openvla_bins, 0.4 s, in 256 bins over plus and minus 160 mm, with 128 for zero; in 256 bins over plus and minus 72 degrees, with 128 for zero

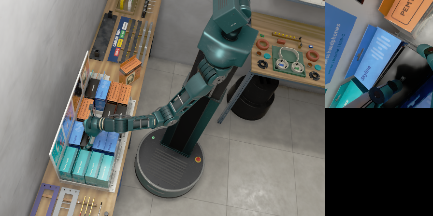R -391 119 1537, -65 32 69, 75 45 49, 112, tips 0 35 135, 68 39 152, -69 40 152. Base. Camera 1594, 15 -50 -85

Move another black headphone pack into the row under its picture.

130 121 116 128 128 128 168 128 128 128 127 127 129 129 127 128 128 128 128
